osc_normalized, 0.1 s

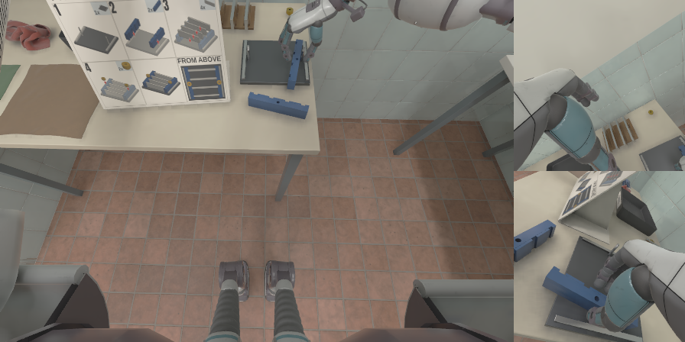R 785 -137 67, -1 0 -100, 21 98 0, 38, tips 21 29 154, 30 87 155, 6 87 155. L 864 0 587, 0 0 -100, -100 0 0, 119, tips 22 14 152, 30 -130 154, 6 -130 154. Base. Head 0 69. Camera 181 0 555, 36 0 -93, 0 -100 0

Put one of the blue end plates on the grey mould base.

[-0.001, 0.000, -0.003, 0.000, 0.000, 0.000, 0.37, 0.000, 0.000, 0.000, 0.000, 0.000, 0.000, 0.000, 0.000, 0.000, 0.000, 0.000, 0.000, 0.000, 0.000, 0.000, -1.00, 0.000, 0.000, 0.000, 0.000, 0.000, 0.000, 0.000, 0.000, 0.000, 0.000, 0.000, 0.000, 0.000, 0.000]
